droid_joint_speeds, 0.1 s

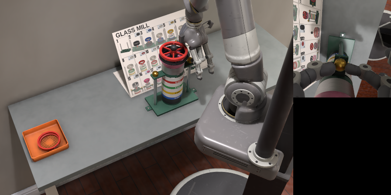R joints -8 15 -53 134 7 44 138, 339 -239 204, 0 0 -100, -89 46 0, 17, tips 0 -25 158, 30 95 176, 0 16 160, -30 94 176. Torso joints 772. Base. Camera -72 879 1235, 33 -60 -73, -88 -47 -2

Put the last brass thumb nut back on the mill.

[0.21, -0.01, 0.08, -0.04, 0.11, 0.12, -0.28, 0.84, 0.000, -0.018, 0.000, 0.000, 0.000, 0.000, 0.000, 0.017, 0.000, 0.000, 0.000, 0.000, 0.000, 0.000, 0.000, 0.00]
